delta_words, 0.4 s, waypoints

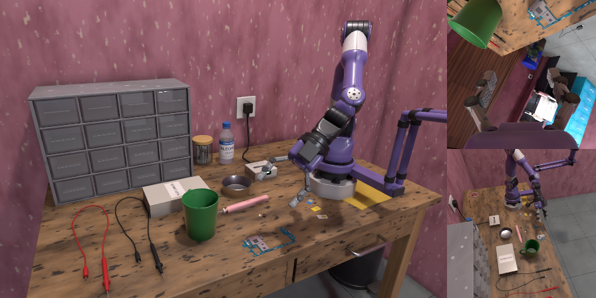R 111 312 522, -65 67 -36, 75 49 -45, 73. Camera 445, 0 38 92, 100 0 0

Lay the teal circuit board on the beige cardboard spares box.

R left 10 down 65 tipnear 19 cw 23 tipright 11
